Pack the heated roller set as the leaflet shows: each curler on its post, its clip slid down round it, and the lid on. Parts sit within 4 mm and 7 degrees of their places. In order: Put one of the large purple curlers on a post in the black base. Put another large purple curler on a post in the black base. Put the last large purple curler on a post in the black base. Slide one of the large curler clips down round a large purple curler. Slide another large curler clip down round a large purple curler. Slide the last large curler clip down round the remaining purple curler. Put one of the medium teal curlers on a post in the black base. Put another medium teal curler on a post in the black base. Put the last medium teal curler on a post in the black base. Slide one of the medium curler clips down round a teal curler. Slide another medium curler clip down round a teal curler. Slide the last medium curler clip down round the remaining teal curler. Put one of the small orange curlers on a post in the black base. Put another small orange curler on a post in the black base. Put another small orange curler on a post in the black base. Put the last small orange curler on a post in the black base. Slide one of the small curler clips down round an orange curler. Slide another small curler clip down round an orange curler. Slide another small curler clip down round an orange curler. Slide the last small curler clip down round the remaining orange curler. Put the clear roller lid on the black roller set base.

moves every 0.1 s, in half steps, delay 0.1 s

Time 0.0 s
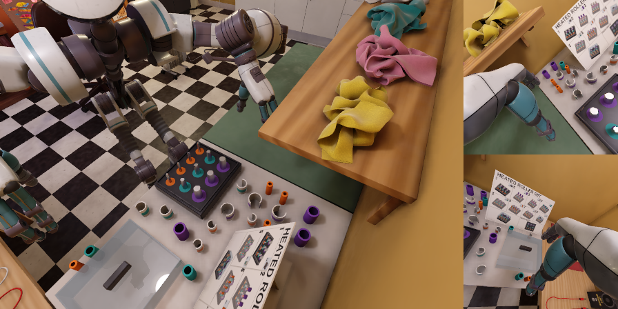C551 R393600306500600501563501423119t521486652i530630654m506630655e263540351 L513620383500600500437500577119t522514652i530370654m506370654e541612499

hold
B499499505
B496497518
B491493536
B487490552
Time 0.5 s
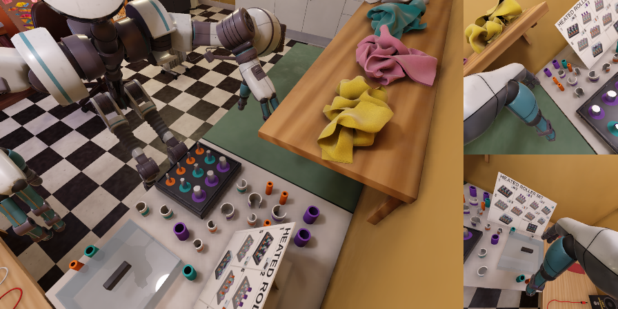C551 R398600306500600501566501425119t521486652i530630654m506630655e265540349 L515620388500600500434500575119t522514652i530370654m506370654e540612503

B485488562
B484487567
B484487567
B485488561
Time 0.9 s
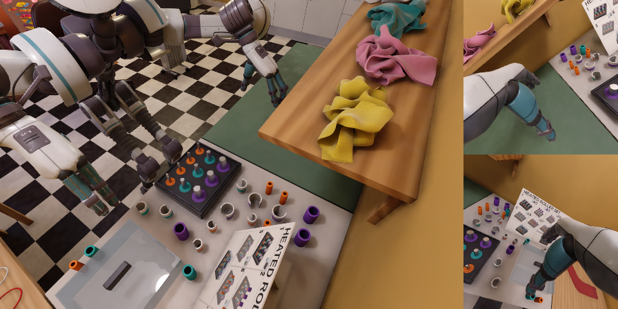C551 R420600317500600500578501438119t521486652i530630654m506630655e281540335 L521619418500600500421500562119t522514652i530370654m506370654e525612534

B488490550
B492493534
B496497517
hold
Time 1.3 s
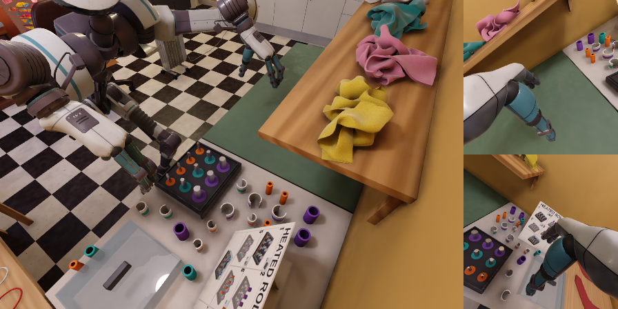C551 R434600327499600500586501449119t521486652i530630654m506630655e297540325 L521619440500600499414500551119t522514652i530370654m506370654e508612558

hold
hold
hold
hold
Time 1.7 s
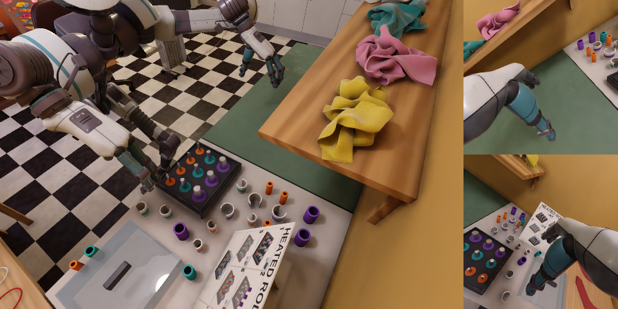C551 R435600326500600500586501449119t521486652i530630654m506630655e297540324 L521620440500600500414500551119t522514652i530370654m506370654e507612559

hold
Ri498500500m500485500
Ri495500500m500452488
Ri493500499m502431459
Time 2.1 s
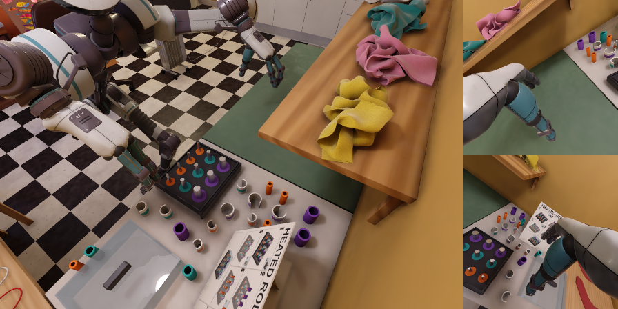C551 R435600326500600500586501449119t521486652i529630654m506621655e297540324 L521620440500600500414500551119t522514652i530370654m506370654e507612559

Ri494500499m503444442
Rm503474453
hold
hold
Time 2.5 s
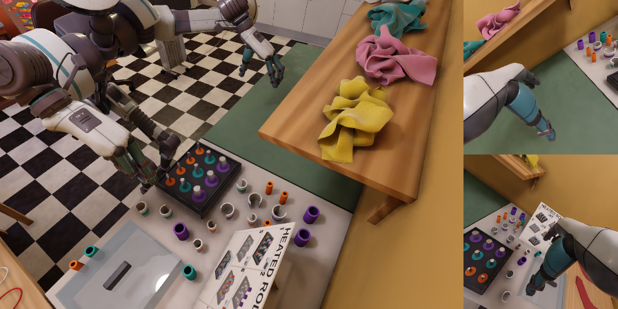C551 R435600326500600500586501449086t521486652i522629653m508555599e297540324 L521620440500600500414500551119t522514652i530370654m506370654e507612559

hold
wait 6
R504522496i500495501
R510548492t500504501i500489502
R522584482t500507502i500487502
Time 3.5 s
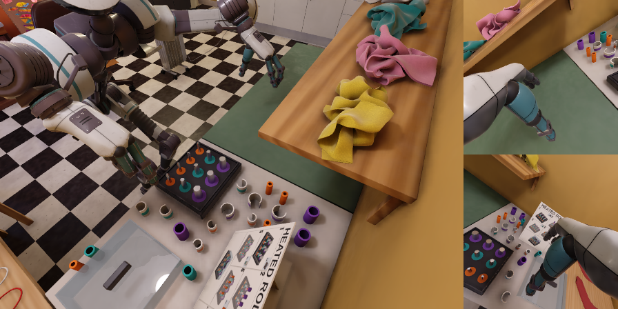C551 R435602326500600500586500449085t521486652i522628653m509555593e298540324 L521619441500600500414500551119t522514652i530370654m506370654e507612559

R532612475t500510501i500487501
R541628469t500511500i500489500
R545630465t500511500i500489500
R545630465t500510500i500489500
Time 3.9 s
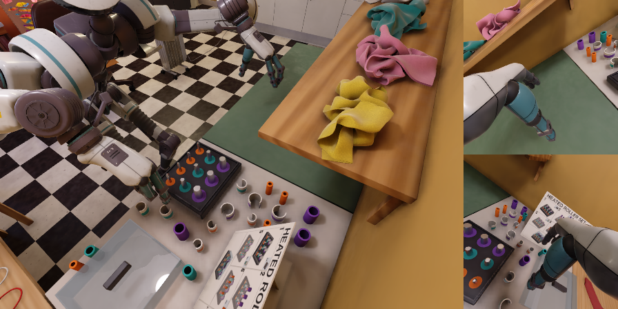C551 R441623322499600501586501449066t522497654i522611655m509555593e307543319 L521620440500600500414500551119t522514652i530370654m506370654e507612559

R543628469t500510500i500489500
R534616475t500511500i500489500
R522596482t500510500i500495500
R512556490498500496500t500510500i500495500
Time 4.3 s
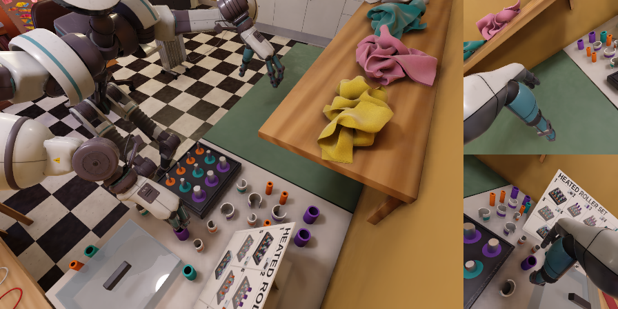C551 R450649315498600501586502449046t522510653i522597655m509555593e323547312 L521620440500600500414500551119t522514652i530370654m506370654e507612559

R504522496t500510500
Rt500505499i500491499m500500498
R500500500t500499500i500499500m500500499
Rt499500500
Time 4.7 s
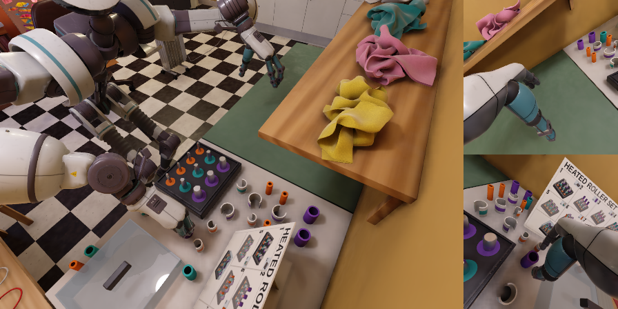C551 R451657314500600500586500449032t522521653i522592655m509555593e327550310 L521619440500600500414500551119t522514652i530370654m506370654e507612559

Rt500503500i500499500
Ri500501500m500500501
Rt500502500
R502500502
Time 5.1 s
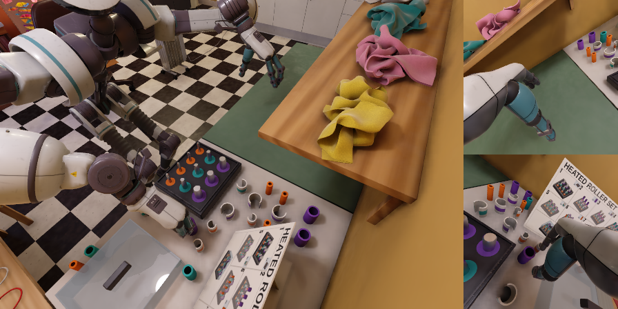C551 R451657314500600500586500449030t522523653i522591655m509554593e327551310 L521620440500600500414500551119t522514652i530370654m506370654e507612559

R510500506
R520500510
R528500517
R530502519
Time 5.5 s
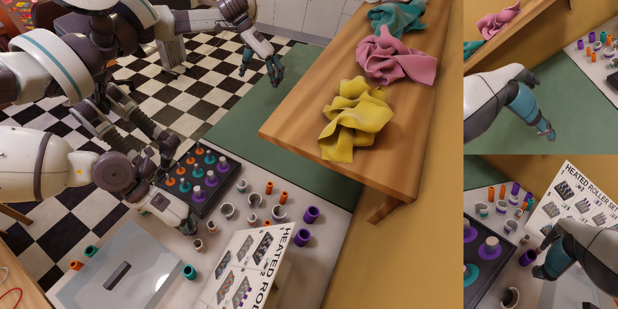C551 R454657315500600500586500449030t521523653i522592655m509555593e329550310 L521619440500600500414500551119t522514652i530370654m506370654e507612559

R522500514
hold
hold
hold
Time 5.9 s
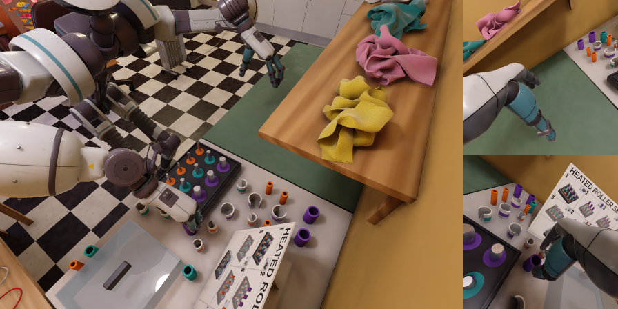C551 R458657318500600500586500449030t521523653i522592655m509555593e335548310 L521620440500600500414500551119t522514652i530370654m506370654e507612559

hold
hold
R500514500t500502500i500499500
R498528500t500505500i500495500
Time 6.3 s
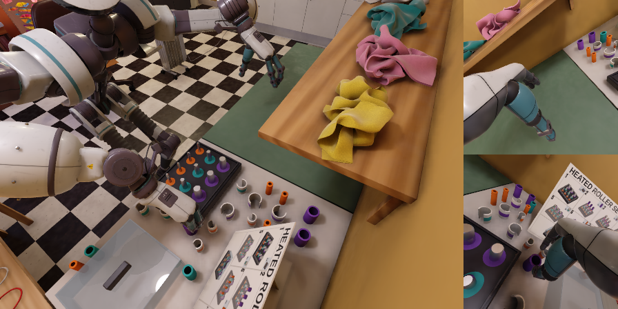C551 R458657318500600500586500449030t521523653i522592655m509555593e335548310 L521620440500600500414500551119t522514652i530370654m506370654e507612559

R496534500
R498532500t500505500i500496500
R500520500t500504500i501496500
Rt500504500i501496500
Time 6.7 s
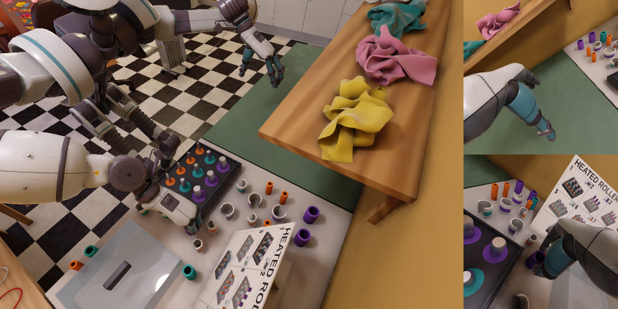C551 R457664318500600500586500449023t522528653i522587655m509555593e336551308 L521620440500600500414500551119t522514652i530370654m506370654e507612559

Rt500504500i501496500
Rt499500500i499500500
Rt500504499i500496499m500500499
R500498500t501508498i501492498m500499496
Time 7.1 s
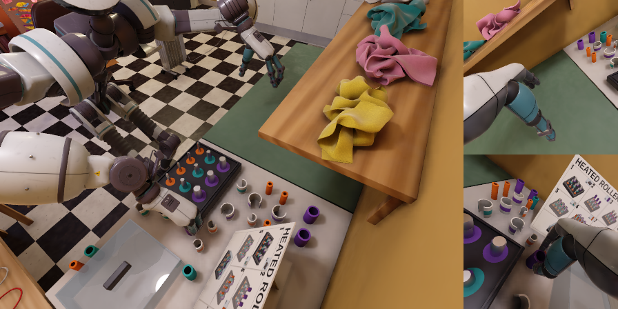C551 R457664318500600500586500449020t521530654i523585655m509555593e337552308 L521619440500600500414500551119t522514652i530370654m506370654e507612559

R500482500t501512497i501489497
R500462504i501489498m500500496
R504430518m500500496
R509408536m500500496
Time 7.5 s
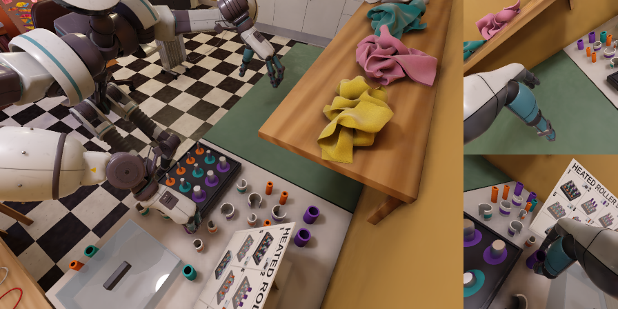C551 R457659318500600500586500449017t521532653i523584654m509554588e335550309 L521620440500600500414500551119t522514652i530370654m506370654e507612559

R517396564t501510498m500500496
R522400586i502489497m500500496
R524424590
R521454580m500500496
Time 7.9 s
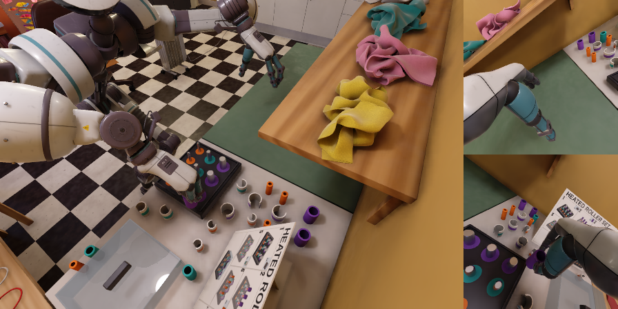C551 R460640330501600500586499449017t521532653i523584655m509554584e335538315 L521619440500600500414500551119t522514652i530370654m506370654e507612559

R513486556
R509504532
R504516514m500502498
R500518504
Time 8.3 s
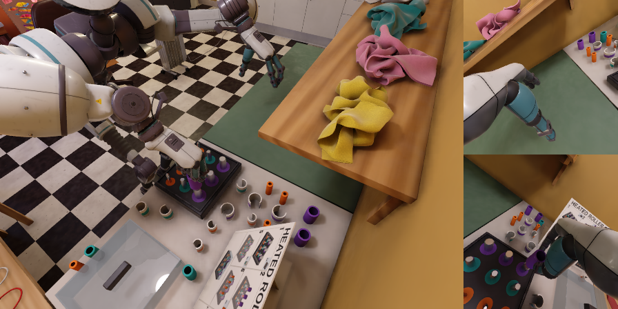C551 R463635343500600499586500449017t521532653i523584654m509554580e342531319 L521620440500600500414500551119t522514652i530370654m506370654e507612559

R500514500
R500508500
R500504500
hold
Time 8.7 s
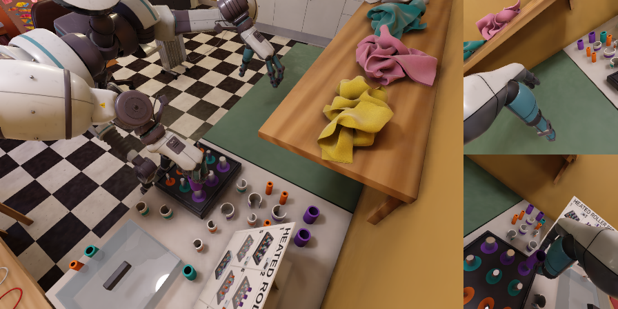C551 R463638343500600500586500449018t521532653i523584654m509556578e344532318 L521620440500600500414500551119t522514652i530370654m506370654e507612559

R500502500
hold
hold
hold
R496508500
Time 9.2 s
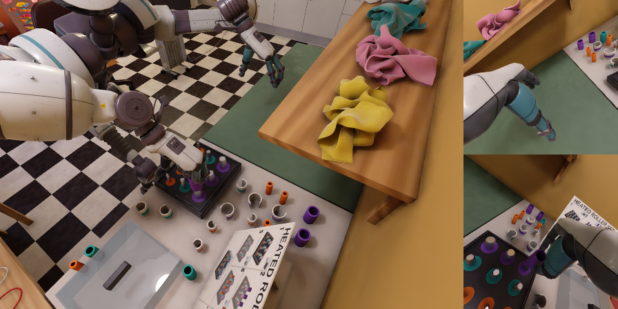C551 R463638343500600500586500449018t521532653i523584654m509556578e344532318 L521620440500600500414500551119t522514652i530370654m506370654e507612559

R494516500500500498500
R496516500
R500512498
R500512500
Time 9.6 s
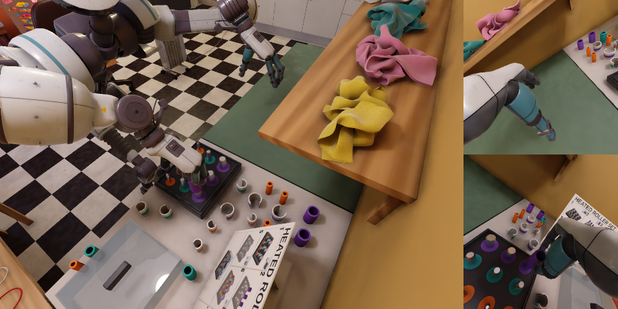C551 R462641343501600500586499449018t521532653i523584654m509556578e344534317 L521620440500600500414500551119t522514652i530370654m506370654e507612559

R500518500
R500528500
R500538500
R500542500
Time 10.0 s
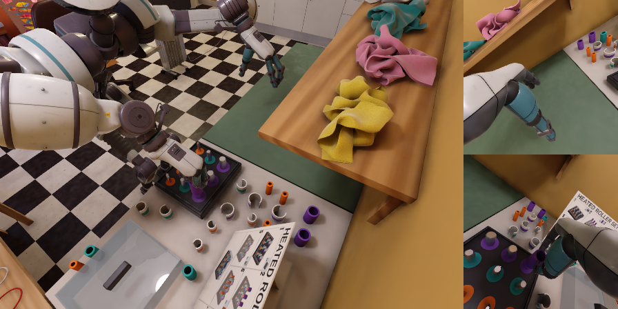C551 R462646343501600500586499449018t521532653i523584654m509556578e346536316 L521619441500600500414500551119t522514652i530370654m506370654e507612559

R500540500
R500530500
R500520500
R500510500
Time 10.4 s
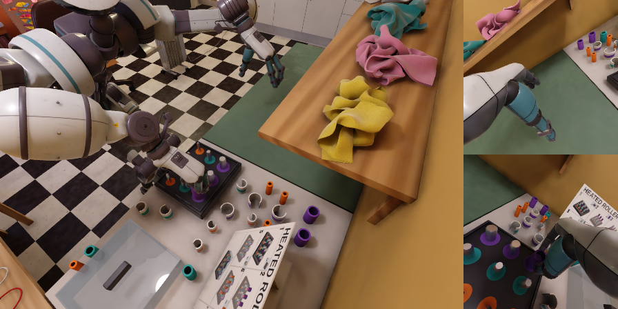C551 R462653343501600500586499449018t521532653i523584654m509556578e349540313 L521620440500600500414500551119t522514652i530370654m506370654e507612559

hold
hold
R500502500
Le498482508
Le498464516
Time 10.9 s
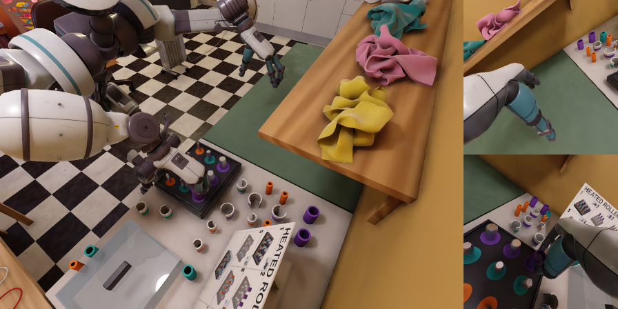C551 R462654343501600500586499449018t521532653i523584654m509556578e349541313 L521620440500600500414500551119t522514652i530370654m506370654e507612559

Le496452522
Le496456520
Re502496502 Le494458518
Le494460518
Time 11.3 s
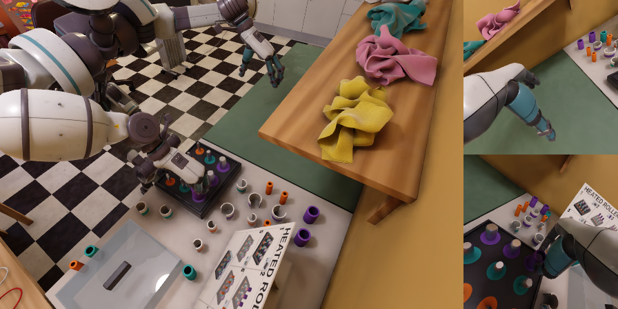C551 R462654343501600500586499449018t521532653i523584654m509556578e349541313 L521619440500600500414500551119t522514652i530370654m506370654e506603563

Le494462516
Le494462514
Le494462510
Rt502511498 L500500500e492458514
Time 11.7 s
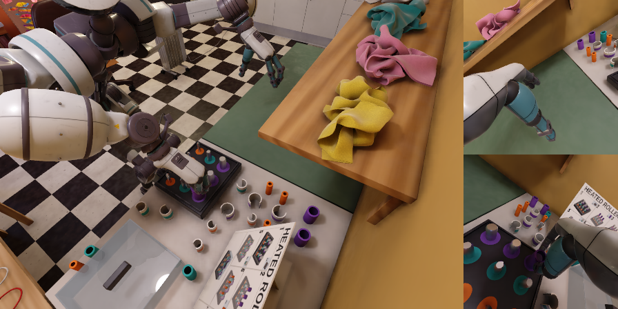C551 R462654343501600500586499449018t521532653i523584654m509556578e350540313 L521620440500600500414500551119t522514652i530370654m506370654e505595566

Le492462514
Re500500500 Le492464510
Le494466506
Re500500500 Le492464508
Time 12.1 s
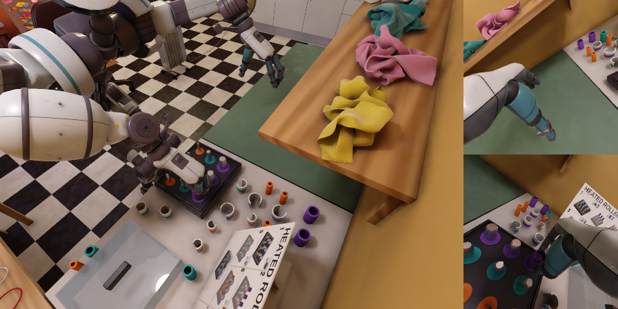C551 R462654343501600500586499449018t522532653i523584654m509556578e350540313 L521620440500600500414500551119t522514652i530370654m506370654e504587568

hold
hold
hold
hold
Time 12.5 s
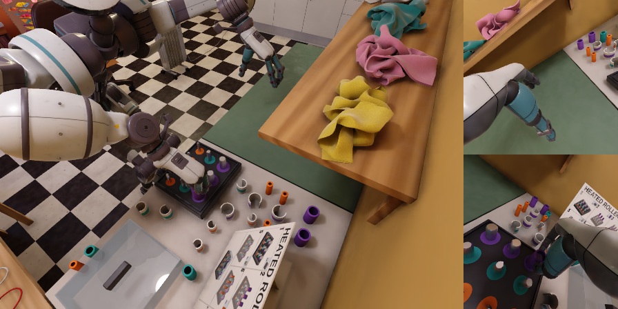C551 R462654343501600500586499449018t522532653i523584654m509556578e350540313 L521619440500600500414500551119t522514652i530370654m506370654e503582569

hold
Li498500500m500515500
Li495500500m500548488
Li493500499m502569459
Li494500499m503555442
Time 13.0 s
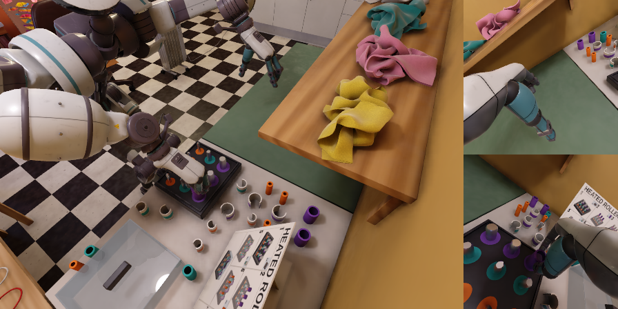C551 R462654343501600500586499449018t522532653i523584654m509556578e350540313 L521619440500600499414500551105t522514652i526371653m506404649e503582569

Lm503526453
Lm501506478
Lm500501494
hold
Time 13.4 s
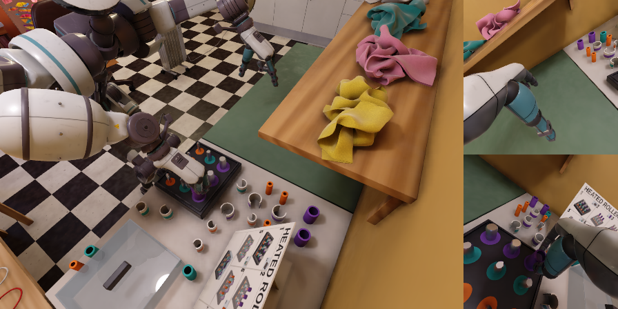C551 R462654343501600500586499449018t522532653i523584654m509556578e350540313 L521619440500600499414500551085t522514652i522371653m508445594e503582569

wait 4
R500500500t502508499i501492499 L504506488498498502500t500498500i500509502
Rt500503500i500497500 L509514470496496502500t500495501i500512502
Rt500499500i500501500 L517526442492494504500t500492501i500514501e523502456
R500498500 L525536418488490508500t500491501i500511500e529504439
